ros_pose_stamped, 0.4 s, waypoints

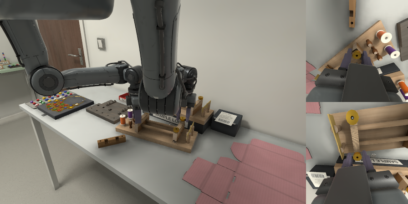R 490 -95 94, 0 0 -100, -27 96 0, 33. L 358 74 93, 0 0 -100, 62 79 0, 33. Base. Camera -168 -400 503, 73 53 -42, 59 -81 1
right_pose: {position: {x: 0.4896, y: -0.0946, z: 0.0938}, orientation: {x: 0.135, y: -0.991, z: -0.001, w: 0.001}}
right_gripper: {position: 0.0330}
left_pose: {position: {x: 0.3578, y: 0.0736, z: 0.0932}, orientation: {x: -0.327, y: -0.945, z: -0.001, w: 0.001}}
left_gripper: {position: 0.0327}
base: {forward: 0.0000, left: 0.0000, turn_left: 0.000}

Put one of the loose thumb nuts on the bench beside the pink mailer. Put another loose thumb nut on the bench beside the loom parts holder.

right_pose: {position: {x: 0.4897, y: -0.0950, z: 0.0938}, orientation: {x: 0.130, y: -0.992, z: 0.001, w: 0.001}}
right_gripper: {position: 0.0000}
left_pose: {position: {x: 0.3584, y: 0.0739, z: 0.0932}, orientation: {x: -0.334, y: -0.943, z: -0.001, w: 0.000}}
left_gripper: {position: 0.0000}
base: {forward: -0.0001, left: -0.0002, turn_left: 0.000}
